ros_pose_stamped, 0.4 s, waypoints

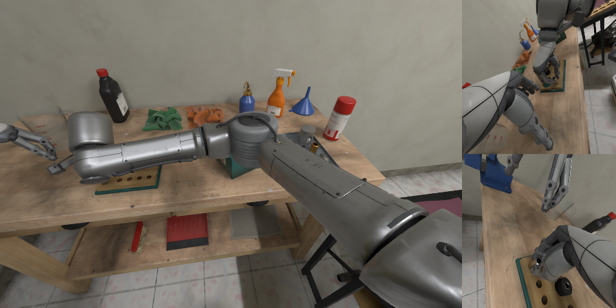R 562 330 216, 2 3 -100, 70 71 3, 9, tips 16 36 134, 26 61 136, 7 60 135, -11 46 60. L 539 474 303, 1 0 -100, -58 82 -1, 104, tips 9 10 133, 25 -112 135, 6 -113 135, -11 -113 131. Base. Head -8 42. Camera 138 -8 647, 73 -10 -67, -14 -99 0
right_pose: {position: {x: 0.5618, y: 0.3304, z: 0.2155}, orientation: {x: 0.381, y: 0.925, z: 0.017, w: 0.003}}
right_gripper: {position: 0.0087}
right_thumb: {thumb_x: 0.0162, thumb_y: 0.0360, thumb_z: 0.1340}
right_index: {index_x: 0.0256, index_y: 0.0614, index_z: 0.1356}
right_middle: {middle_x: 0.0067, middle_y: 0.0605, middle_z: 0.1351}
right_ring: {ring_x: -0.0107, ring_y: 0.0464, ring_z: 0.0601}
left_pose: {position: {x: 0.5387, y: 0.4742, z: 0.3028}, orientation: {x: -0.302, y: 0.953, z: -0.002, w: 0.002}}
left_gripper: {position: 0.1037}
left_thumb: {thumb_x: 0.0088, thumb_y: 0.0100, thumb_z: 0.1331}
left_index: {index_x: 0.0249, index_y: -0.1124, index_z: 0.1349}
left_middle: {middle_x: 0.0065, middle_y: -0.1126, middle_z: 0.1353}
left_ring: {ring_x: -0.0114, ring_y: -0.1132, ring_z: 0.1313}
base: {forward: 0.0000, left: 0.0000, turn_left: 0.000}
head: {pan: -0.138, tilt: 0.734}

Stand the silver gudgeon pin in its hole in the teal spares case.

right_pose: {position: {x: 0.5618, y: 0.3305, z: 0.2147}, orientation: {x: 0.381, y: 0.925, z: 0.009, w: 0.002}}
right_gripper: {position: 0.0112}
right_thumb: {thumb_x: 0.0160, thumb_y: 0.0341, thumb_z: 0.1341}
right_index: {index_x: 0.0256, index_y: 0.0624, index_z: 0.1356}
right_middle: {middle_x: 0.0067, middle_y: 0.0617, middle_z: 0.1351}
right_ring: {ring_x: -0.0106, ring_y: 0.0452, ring_z: 0.0611}
left_pose: {position: {x: 0.5390, y: 0.4740, z: 0.3025}, orientation: {x: -0.305, y: 0.952, z: -0.005, w: 0.007}}
left_thumb: {thumb_x: 0.0088, thumb_y: 0.0099, thumb_z: 0.1331}
base: {forward: 0.0002, left: 0.0003, turn_left: 0.000}
